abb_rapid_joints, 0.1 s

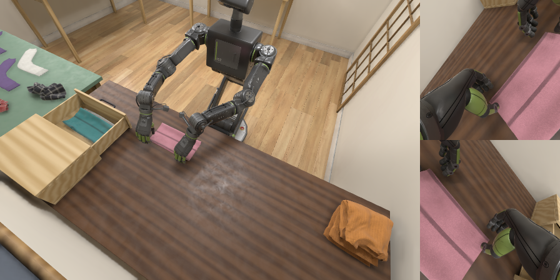R joints 74 11 -51 41 50 -69 4, 699 -134 41, -11 -4 -99, 95 30 -12, 38, tips 15 20 124, 21 73 125, 4 74 125, -13 74 122, -28 75 109. L joints 75 5 -54 38 49 -67 7, 697 79 44, -10 4 -99, -94 32 11, 38, tips 15 -20 125, 21 -73 125, 4 -73 125, -13 -74 122, -28 -76 109. Torso joints 314. Base. Camera 1072 392 886, -51 -24 -83, -49 87 5
T_ROB_R: MoveAbsJ [73.7,10.7,-51.5,41.0,49.7,-68.7,4.3], vmax, fine, tool0;
T_ROB_R: g_MoveTo 37.9;
T_ROB_R: Set_thumb [15.3,20.5,124.2];
T_ROB_R: Set_index [21.1,73.3,125.4];
T_ROB_R: Set_middle [3.8,73.6,125.5];
T_ROB_R: Set_ring [-12.5,74.2,121.5];
T_ROB_R: Set_little [-27.9,75.3,109.5];
T_ROB_L: MoveAbsJ [75.3,4.7,-53.8,37.6,48.9,-67.4,7.3], vmax, fine, tool0;
T_ROB_L: g_MoveTo 38.2;
T_ROB_L: Set_thumb [15.1,-20.1,124.5];
T_ROB_L: Set_index [20.8,-73.3,125.3];
T_ROB_L: Set_middle [3.8,-73.3,125.3];
T_ROB_L: Set_ring [-12.6,-74.1,121.6];
T_ROB_L: Set_little [-28.1,-75.8,109.4];
Set_torso [314.1];
Set_base [0.0,0.0,0.0];

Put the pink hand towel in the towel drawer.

T_ROB_R: MoveAbsJ [73.4,10.8,-51.3,41.5,49.7,-68.1,4.1], vmax, fine, tool0;
T_ROB_R: Set_thumb [15.1,20.0,124.2];
T_ROB_R: Set_index [21.0,73.4,125.1];
T_ROB_R: Set_middle [3.3,74.1,124.8];
T_ROB_R: Set_ring [-12.2,73.5,121.5];
T_ROB_R: Set_little [-28.0,75.5,109.4];
T_ROB_L: MoveAbsJ [75.2,4.5,-53.7,37.5,48.7,-66.4,7.5], vmax, fine, tool0;
T_ROB_L: g_MoveTo 38.0;
T_ROB_L: Set_thumb [15.0,-20.2,124.7];
T_ROB_L: Set_index [20.7,-73.1,125.3];
T_ROB_L: Set_ring [-12.6,-74.2,121.6];
T_ROB_L: Set_little [-27.9,-75.1,109.3];
